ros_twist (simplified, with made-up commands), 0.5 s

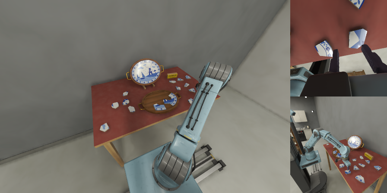R 397 -504 55, 0 0 -100, -7 -100 0, 53. Base. Camera 15 151 626, 66 -28 -70, -40 -92 0

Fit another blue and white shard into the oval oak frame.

twist: {linear: {x: 0.001, y: -0.053, z: -0.007}, angular: {x: 0.00, y: 0.00, z: -0.21}}
gripper: {position: 0.053}
cmd_vel: {linear: {x: 0.000, y: 0.000}, angular: {z: 0.000}}
